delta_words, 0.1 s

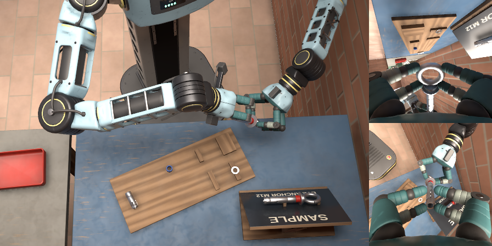R 131 979 383, 55 82 15, 81 -48 -34, 10, tips 19 -13 109, 19 13 109, -19 14 109, -19 -14 109. L 187 1093 380, -65 44 -62, 58 -24 -78, 33, tips 19 24 109, 19 -24 110, -19 -21 110, -19 21 109. Base. Camera 1228, 0 94 33, 100 0 0

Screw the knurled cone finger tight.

R left 1 ccw 1 close 4t500501499i500498498m500498498r500502499 L up 1 tipaway 0 close 15t500488494i501519488m501513492r501485488 B500500500
